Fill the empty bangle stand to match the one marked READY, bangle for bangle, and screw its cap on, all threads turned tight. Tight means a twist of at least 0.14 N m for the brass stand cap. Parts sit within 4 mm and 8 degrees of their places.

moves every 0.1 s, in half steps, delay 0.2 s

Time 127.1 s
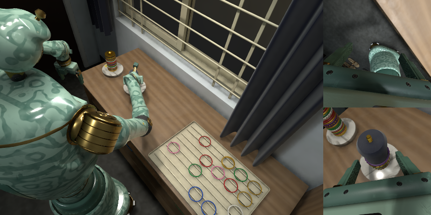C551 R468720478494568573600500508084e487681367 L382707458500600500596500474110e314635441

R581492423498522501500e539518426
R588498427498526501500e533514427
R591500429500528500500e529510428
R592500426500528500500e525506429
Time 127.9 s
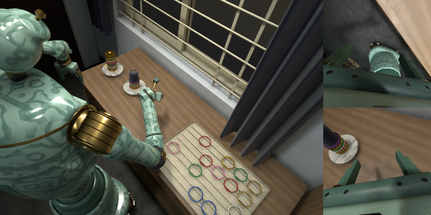C551 R502714442518568571597500475084e502688335 L382707458500600500596500474110e314635441

R592500426499528498500e519490439
R592500426500528500500e518486442
R592500426500528500500e516484444
R592498426500530500500e513482447
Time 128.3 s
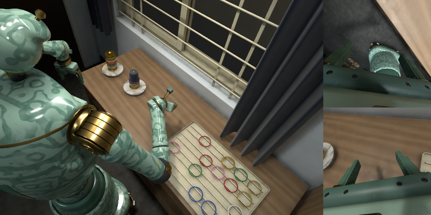C551 R519714429531568567591500458084e506686320 L382707458500600500596500474110e314635441

R592500424498530501500e512482451
R590500425498528499500e511480454
R590500427499528498500e510480458
R590500425500530500500e508480461
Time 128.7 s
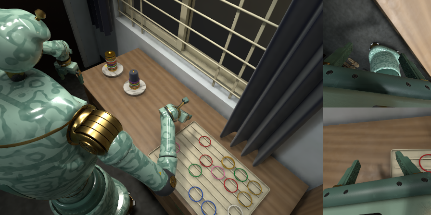C551 R542713410545568557578500438084e510682308 L382707458500600500596500474110e314635441

R587500421500530500500e507482463
R585502420500528500497e505482464
R582506417500528500500e501484465
R577508414499528498500e498486468
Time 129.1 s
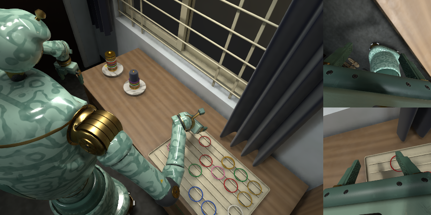C551 R561714393557568546563500422083e512677299 L382707458500600500596500474110e314635441

R571510409498528499500e494488469
R566514406498528501500
R562518403500530500500
R559518402499530498500
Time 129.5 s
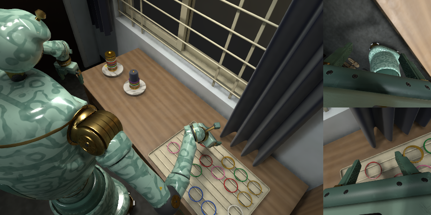C551 R578716374565568533546500411081e512674291 L382707458500600500596500474110e314635441

R554520399499528498500e484498477
R548522399500528500500e482502480
R545524397500528500500e485502483
R545526395498528501500e489500488
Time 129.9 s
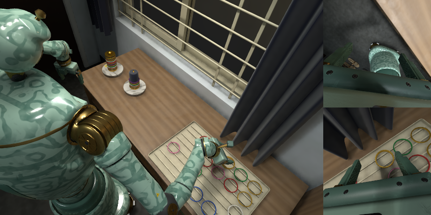C551 R590720352571568519525501403081e509672285 L382707458500600500596500474110e314635441

R545524397498528501500
R544524398500528500500
R544524400499528498500
R542522406499526498500
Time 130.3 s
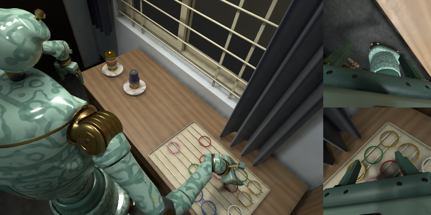C551 R600725330573569504504500400081e507671282 L382707458500600500596500474110e314635441

R531516428500520500500
R519510454498512501500
R509504479498506501500
hold
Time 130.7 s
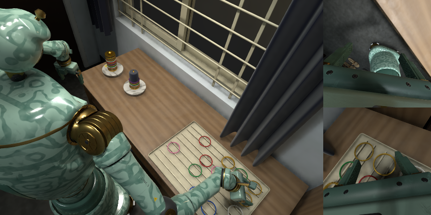C551 R608730311573568491488500401081e508670282 L382707458500600500596500474110e314635441

hold
hold
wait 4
R500510500
R498520499
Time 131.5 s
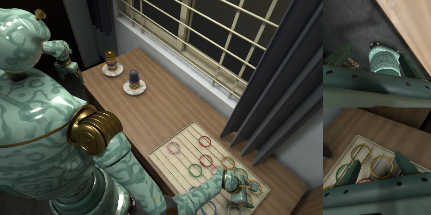C551 R609730310572568490486500401081e509670283 L382707458500600500596500474110e314635441

R497530497
R498538499e495520520
R499534498
R500522500
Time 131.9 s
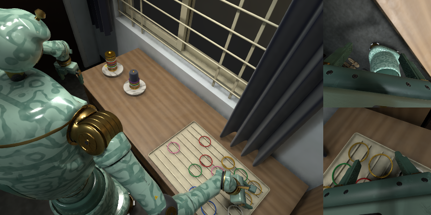C551 R609734310572568490486500401081e509671284 L382707458500600500596500474110e314635441

R500512500
R498506499
R498502499
hold
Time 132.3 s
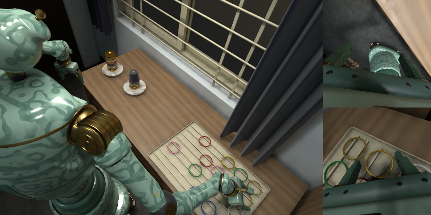C551 R609740310572568490486500401081e508674288 L382707458500600500596500474110e314635441

hold
R500500500500500500484
hold
hold
